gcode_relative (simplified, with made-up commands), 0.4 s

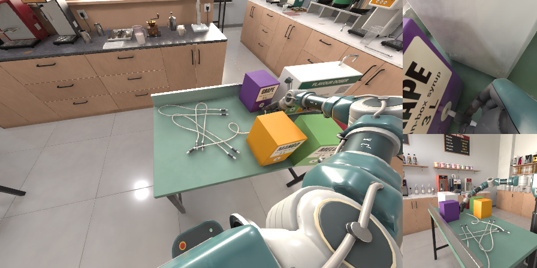R 530 -639 46, 58 41 -70, -1 -86 -51, 3, tips 16 35 124, 16 59 125, 7 45 62, -10 43 56, -22 42 51. Base. Camera 121 -37 611, 56 -24 -80, -40 -92 0

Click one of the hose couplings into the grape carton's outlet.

G91 G1 X4.7 Y-0.2 Z-0.1 A0.0 B0.0 C0.0 S0.4
M100 (thumb) -0.4 3.8 -1.5
M100 (index) 0.6 -2.0 -1.1
M100 (middle) 0.0 0.0 1.1
M100 (base) -0.1 0.0 0.0
